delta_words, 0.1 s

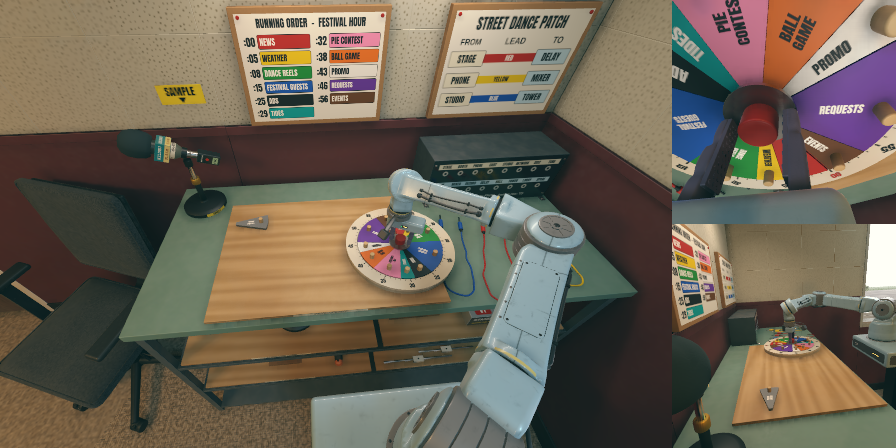R 179 641 591, -1 100 -2, -93 0 38, 42. Camera 703, 0 71 71, 100 0 0

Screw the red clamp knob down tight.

R left 1 near 3 tipaway 1 ccw 9
